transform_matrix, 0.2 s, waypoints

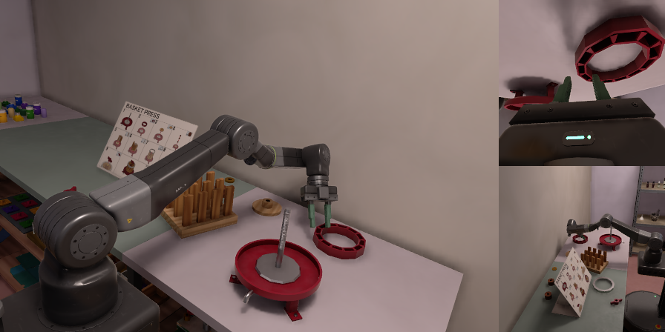R 725 -233 66, -39 -41 -82, 73 -69 0, 40. Base. Camera -245 -596 643, 77 52 -38, 60 -80 11
matrix: 0.565 0.726 -0.391 0.725 0.597 -0.687 -0.414 -0.233 -0.569 0.000 -0.822 0.066; gripper: 0.040
base: 0.000 0.000 0.000

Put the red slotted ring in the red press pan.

matrix: 0.566 0.726 -0.392 0.721 0.597 -0.688 -0.412 -0.237 -0.568 -0.001 -0.823 0.048
